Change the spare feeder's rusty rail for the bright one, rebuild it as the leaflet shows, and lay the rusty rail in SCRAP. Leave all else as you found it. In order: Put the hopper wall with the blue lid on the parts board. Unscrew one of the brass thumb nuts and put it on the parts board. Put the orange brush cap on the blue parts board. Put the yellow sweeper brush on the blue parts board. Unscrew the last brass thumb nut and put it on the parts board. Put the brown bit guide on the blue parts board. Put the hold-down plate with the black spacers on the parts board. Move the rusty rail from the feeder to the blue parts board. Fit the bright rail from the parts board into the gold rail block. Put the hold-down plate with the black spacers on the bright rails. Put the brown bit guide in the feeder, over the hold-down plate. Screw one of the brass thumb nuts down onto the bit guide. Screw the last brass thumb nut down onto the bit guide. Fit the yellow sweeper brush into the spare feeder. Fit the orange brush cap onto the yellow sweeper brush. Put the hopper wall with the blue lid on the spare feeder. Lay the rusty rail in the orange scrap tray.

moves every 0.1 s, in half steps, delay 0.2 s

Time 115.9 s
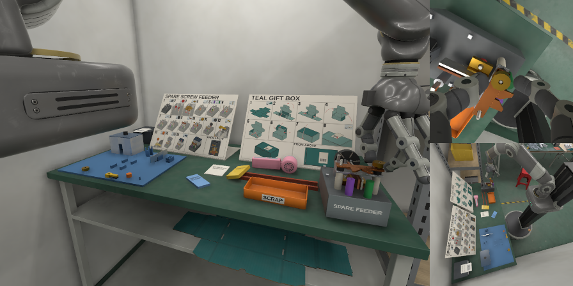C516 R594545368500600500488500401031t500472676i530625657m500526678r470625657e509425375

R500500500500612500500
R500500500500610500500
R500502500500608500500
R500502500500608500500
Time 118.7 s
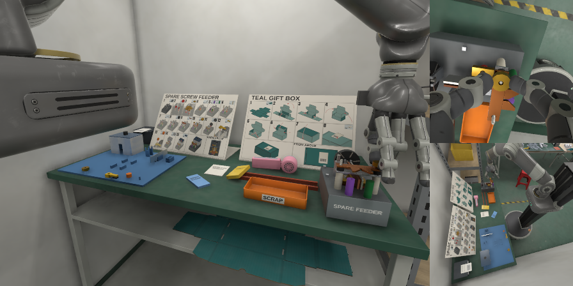C516 R594545368500600500498500400019t500477675i530606671m500519678r470603673e511423371

R500498500500390500500i500496502
R500498500500390500500i500495502r500498501
R501498501500392500500
R501498501500392500500
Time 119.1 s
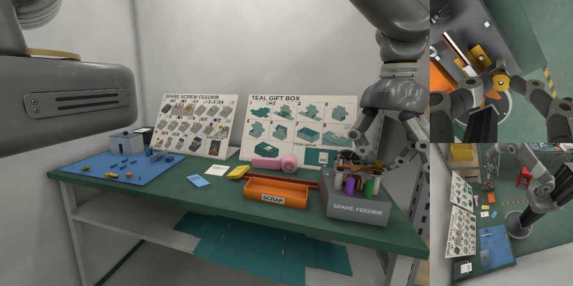C516 R594545368500600500567500426019t500477675i530601673m500519678r470596676e513419365

R501498501501390501500i500498501r500499500
R500498500501390501500
R499498501500392500500
R499498501500392500500
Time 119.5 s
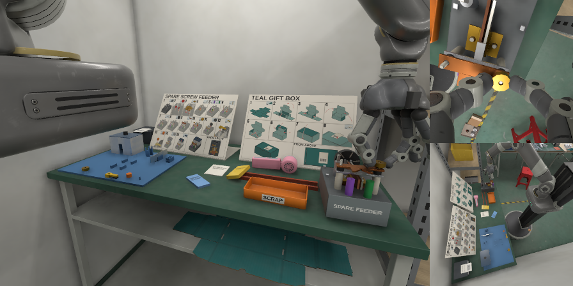C516 R594545368500600500600500501019t500477675i530596676m500519678r470595676e516417356

R499498501500392500500
R499498501500392500500
R499498501500390500500
R499498501500390500500
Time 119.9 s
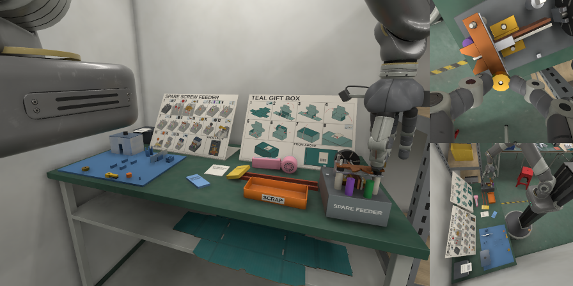C516 R594545368500600500565500576019t500477675i530595676m500519678r470594676e519415347

R499498501500392500500
R499498501500392500500
R499498501500392500500
R499500501500390500500
